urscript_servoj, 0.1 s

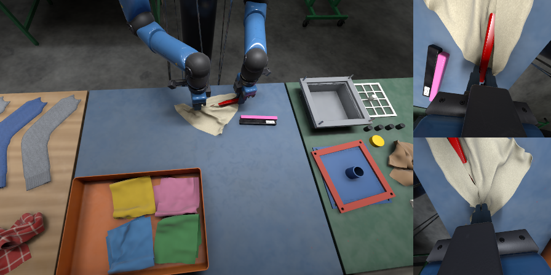R joints -42 -3 108 0 -105 -58, 329 8 55, 0 0 -100, 99 16 0, 2. L joints -6 -27 123 0 -95 -67, 265 196 23, 0 0 -100, -96 -29 0, 15. Torso joints 730. Base. Camera 738 10 704, -39 5 -92, 0 100 6
servoj([-0.7285, -0.0515, 1.8902, 0.0037, -1.8388, -1.0070]) # right
rq_move(248) # right
servoj([-0.1030, -0.4783, 2.1395, 0.0025, -1.6583, -1.1745]) # left
rq_move(214) # left
set_torso([0.730])
set_base([0.000, 0.000, 0.0000])

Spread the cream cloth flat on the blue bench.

servoj([-0.6957, -0.0659, 1.9003, -0.0006, -1.8351, -1.0403]) # right
rq_move(242) # right
servoj([-0.1022, -0.4784, 2.1387, -0.0025, -1.6603, -1.1741]) # left
rq_move(226) # left
set_base([0.000, 0.000, -0.0001])
